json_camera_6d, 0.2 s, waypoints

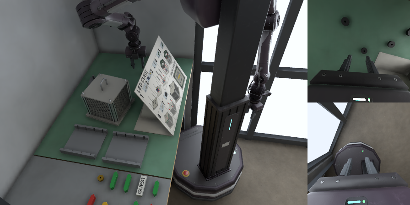R 582 70 1443, 8 69 72, 38 64 -67, 40. L -89 -210 1367, 8 69 72, 99 -2 -10, 44. Base. Camera 1724, -8 -69 -72
{"right": {"position": [0.582, 0.070, 1.443], "rotation": [0.923, -0.326, 0.206, 0.376, 0.644, -0.666], "gripper": 0.040}, "left": {"position": [-0.089, -0.210, 1.367], "rotation": [0.057, -0.720, 0.691, 0.995, -0.016, -0.099], "gripper": 0.044}, "base": [0.000, 0.000, 0.000]}

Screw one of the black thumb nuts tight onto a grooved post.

{"right": {"position": [0.582, 0.071, 1.442], "rotation": [0.923, -0.325, 0.206, 0.376, 0.645, -0.665], "gripper": 0.040}, "left": {"position": [-0.066, -0.202, 1.385], "rotation": [0.041, -0.720, 0.693, 0.996, -0.025, -0.085], "gripper": 0.044}, "base": [0.000, 0.000, 0.000]}
